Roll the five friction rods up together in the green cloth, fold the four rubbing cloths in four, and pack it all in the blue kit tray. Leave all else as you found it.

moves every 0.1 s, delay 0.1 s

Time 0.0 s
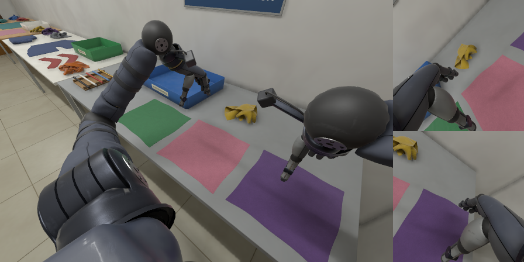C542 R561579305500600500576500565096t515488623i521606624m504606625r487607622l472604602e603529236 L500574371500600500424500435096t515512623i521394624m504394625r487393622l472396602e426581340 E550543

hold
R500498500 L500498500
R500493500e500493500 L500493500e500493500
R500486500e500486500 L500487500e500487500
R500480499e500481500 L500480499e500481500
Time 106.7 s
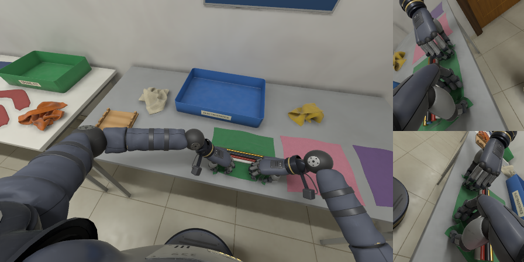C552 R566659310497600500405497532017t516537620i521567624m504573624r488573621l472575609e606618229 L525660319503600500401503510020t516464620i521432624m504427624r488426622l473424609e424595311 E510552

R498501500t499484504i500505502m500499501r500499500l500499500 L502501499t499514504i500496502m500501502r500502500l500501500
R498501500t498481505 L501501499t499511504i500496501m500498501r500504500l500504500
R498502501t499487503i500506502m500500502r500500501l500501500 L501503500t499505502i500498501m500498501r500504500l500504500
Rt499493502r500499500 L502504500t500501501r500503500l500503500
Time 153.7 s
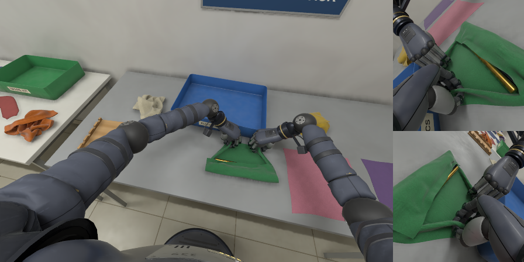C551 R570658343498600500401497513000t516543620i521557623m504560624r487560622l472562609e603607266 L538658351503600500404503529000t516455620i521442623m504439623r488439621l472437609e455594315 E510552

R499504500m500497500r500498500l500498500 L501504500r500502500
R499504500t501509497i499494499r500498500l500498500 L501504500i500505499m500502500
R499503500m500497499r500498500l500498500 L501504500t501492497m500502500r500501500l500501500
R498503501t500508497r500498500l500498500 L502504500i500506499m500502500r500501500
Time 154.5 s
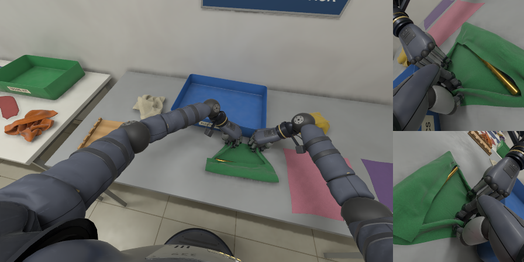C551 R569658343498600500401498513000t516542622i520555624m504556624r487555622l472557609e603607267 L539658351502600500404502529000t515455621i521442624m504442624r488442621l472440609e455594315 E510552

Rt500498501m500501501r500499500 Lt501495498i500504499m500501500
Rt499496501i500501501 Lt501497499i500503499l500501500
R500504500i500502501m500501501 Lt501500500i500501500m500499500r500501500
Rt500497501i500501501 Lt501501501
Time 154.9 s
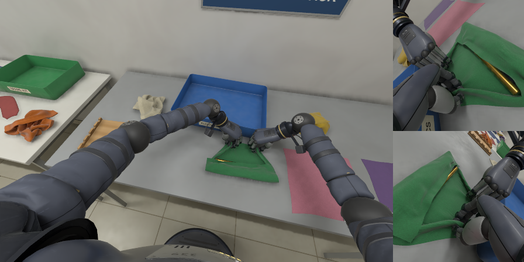C551 R569658343498600501401498513000t516541622i521556624m504557624r487554622l472556609e603607266 L540658351502600500404502529000t515456621i521442624m504443624r488444621l472442609e455594315 E510552

R500503500t500503500i500499500m500499500 L500504500t501495498i499503499m500501500
Rt501509497i499496498m500498499 L500503500t501492497i499504499
R500502500t501512496i499494498m500497499r500499500l500499500 L500502500
R500501500m500497499 Lt502492497i500505499m500501500
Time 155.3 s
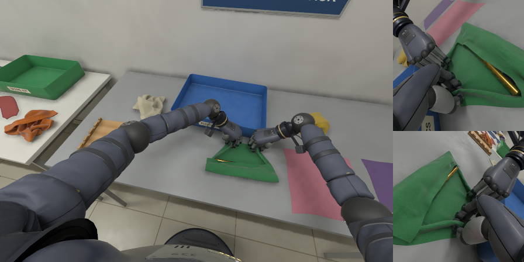C552 R569658343498600500401498513000t515543622i520556624m504555624r487553622l472555609e603607266 L540658351502600499404502529000t515456621i521443624m504443624r488444621l472442609e455594315 E510552

hold
Ri500493498r500499500l500499500 L500502500t502491497m500502500l500501500
Rt502511496 Lr500501500
Rm500498500r500499500 Li500505498
Rl501499500 Lt502490496i500506498r500501500l501501500
Ri499492497r500499500 Lm500502499
Rm500498499
Rl500499500
R500501500 L500501500
R501498500 L499498500
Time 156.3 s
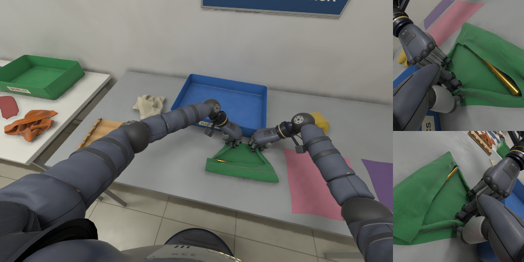C552 R569658343498600500401498513000t515543623i520556625m504554624r487551622l473553609e603607266 L540658351502600500404502529000t515456622i521443624m504444624r488446621l473444609e455594315 E510552

R501493499 L499494499
R500488498 L499488498
R500485497 L498485497
R500484496 L497484496
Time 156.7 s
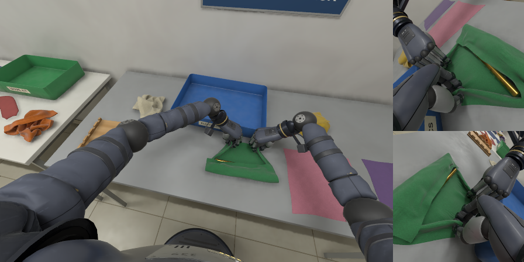C552 R569654342498600500401498513000t515543623i520556625m504554624r487551622l472553609e605607265 L539654350502600500404502529000t515455622i522442624m504444624r488446621l473444609e452592316 E510552

R499485495500501499500 L498485494500499500500i499507498
R499486493500502499500 L498486493500498501500
R499487492500502500500 L497487492500498501500
R499487491500502500500 L497487491500498500500r500501500l500501500
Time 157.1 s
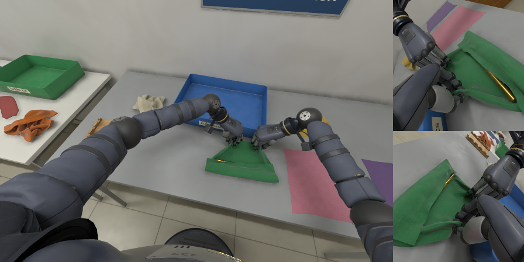C552 R569648340499600500401499515000t515543623i520556625m504554624r487551622l472553609e607606262 L538648347501600500404501527000t515455622i521442625m504444624r488446621l473444609e448591317 E510552

R499488490500502500500 L497488489500498500500
R498489489501503500500 L496489488501497500500
R498490488503503499500 L496490487502497499500
R498491487504503499500 L496491487504497499500e483496501
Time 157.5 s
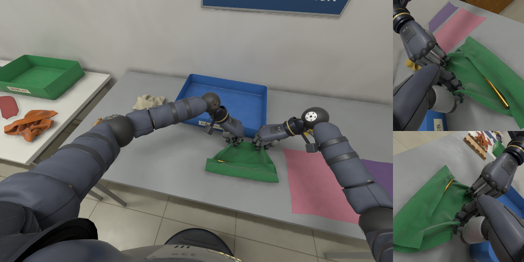C552 R568642335499600502402499518000t515543623i520556625m504554624r487551622l472553609e611606257 L537643343502600501403501524000t515455622i521443625m504443624r488446621l473445609e441590317 E510552

R498492486504503499500 L496492485504497499500e483495501
R498493486504503500500 L496493485504497499500
R498494486503502500500 L495495486504497499500
R498496489502502499500 L496496489
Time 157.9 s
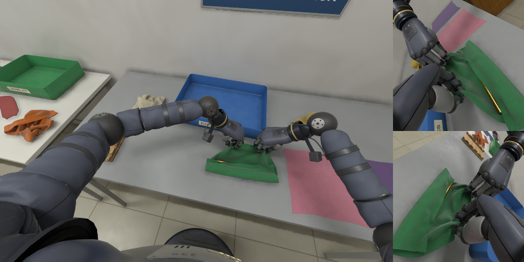C552 R567639330500600508403498522000t515543622i520556625m504554624r487551622l472553609e614606250 L535639337503600508402501519000t515455622i521443625m504443624r488447621l473445609e434588317 E510552

R499498493502502499500 L498498492501499500500
Rt502511496
hold
R500500500 L500500500
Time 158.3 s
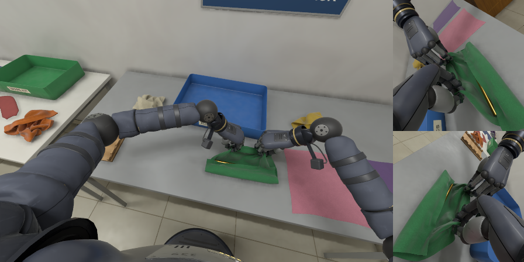C552 R567638327501599511403499524000t515543623i520556625m504554624r487551622l472553609e615606247 L535638334503599510402501518000t515455622i521443625m504443624r488447621l473445609e433588317 E510552

hold
Rt502511495i500491497
hold
hold
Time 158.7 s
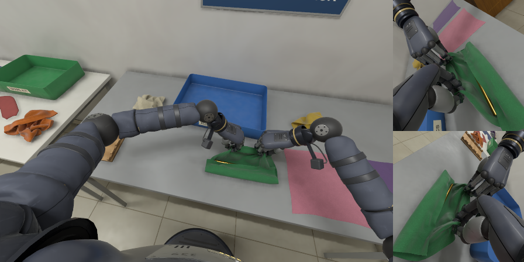C552 R567638327501599510403499524000t515544622i521556625m504554624r487551622l472553609e615606247 L535638334503599510402501518000t515455622i521443625m504443624r488447621l473445609e433588317 E510552

R500498497501500500500 L499498497502499500500
R499496494502501499500 L498497494503499499500
R499496491504502499500 L496496491504499499500
R498496489505502499500m500497499 L495496489505498499500
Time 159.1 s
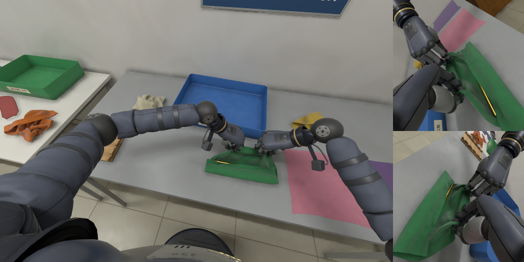C552 R567637326502599512403499525000t515544622i521556625m504555624r487551622l472553609e617606244 L534638332504599513401502517000t515455622i521443625m504443624r488447621l473445609e431588316 E510552

R498497488505501499500 L496496488505498499500
R498498488505502499500 L496497488505498499500m501504499
R498500487504502499500 L496499488505498500500
R499500487504502499500 L496501488505498500500
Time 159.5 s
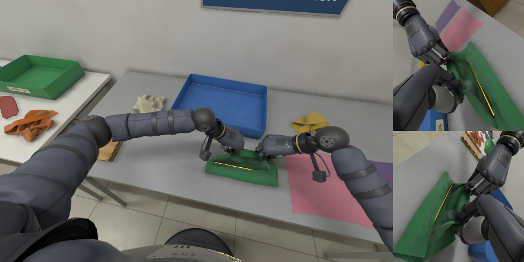C552 R566636321504598520404498527000t515544622i521556625m504555625r487551622l472553609e619606236 L533636328505598521401502514000t515455622i521442625m504442625r488447621l473445609e428590315 E510552

R498501488504502499500 L497503487504498500500
R498503488504502498500 L496503487504498499500
R498504488504501498500 L496504488504499499500
R498504489504501499500 L497504489504499500500
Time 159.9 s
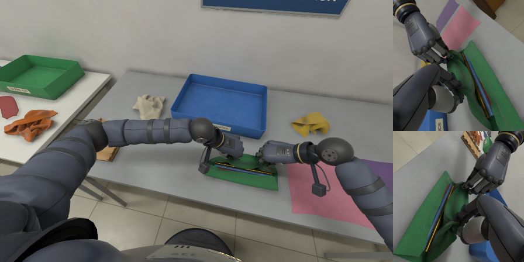C552 R565637316506596526405498530000t515544622i521556625m504556625r487551622l472553609e621605229 L531637322505596527401502512000t515455622i521442625m504442626r488447621l473445609e425593313 E510552

R499504492503501499500 L498503492503499500500
R500503494502501499500 L498503495502499500500
L498502498
hold
